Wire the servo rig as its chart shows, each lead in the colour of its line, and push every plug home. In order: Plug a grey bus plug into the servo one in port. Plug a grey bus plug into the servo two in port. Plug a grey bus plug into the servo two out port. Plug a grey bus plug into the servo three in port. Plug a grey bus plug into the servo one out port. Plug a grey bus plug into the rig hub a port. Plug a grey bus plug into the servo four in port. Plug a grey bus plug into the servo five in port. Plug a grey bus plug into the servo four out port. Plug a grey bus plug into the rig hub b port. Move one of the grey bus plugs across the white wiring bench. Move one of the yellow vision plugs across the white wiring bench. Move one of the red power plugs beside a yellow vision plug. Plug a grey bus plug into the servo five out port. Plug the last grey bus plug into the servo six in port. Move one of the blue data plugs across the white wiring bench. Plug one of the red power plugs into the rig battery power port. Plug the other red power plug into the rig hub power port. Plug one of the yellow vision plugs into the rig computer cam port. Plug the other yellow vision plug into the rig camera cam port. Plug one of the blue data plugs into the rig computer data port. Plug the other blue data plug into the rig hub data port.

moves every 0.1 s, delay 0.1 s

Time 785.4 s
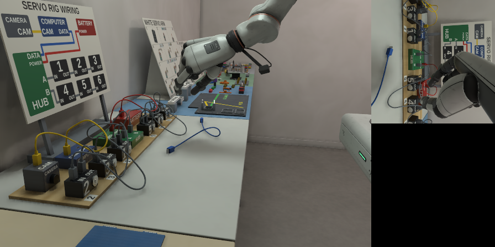C516 R504545504469571563408495460008t530546677i530597678m508553598r486552585l470552579e608421439

R516512547503518497500
R514514547503517498500
R512521545503516499500
R510527542503514499500
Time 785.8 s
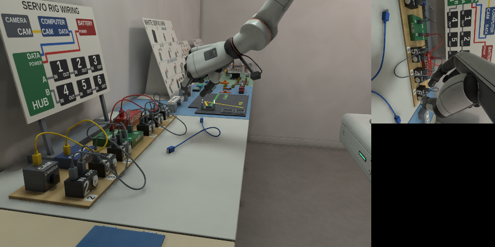C516 R511551526488570571401498485008t530546677i530597678m508553598r486552585l470552579e600425447

R508532539504513499500
R506531534505511500500
R504525525506508500500
R503517518505506499500
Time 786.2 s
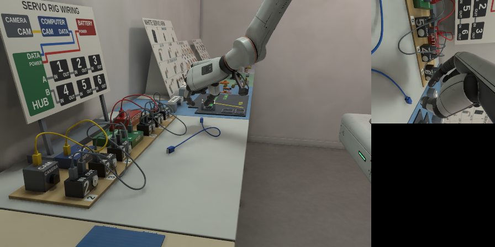C516 R514565542502567574400499503008t530546677i530597678m508553598r486552585l470552579e589434458

R502508508
hold
R500499499
hold
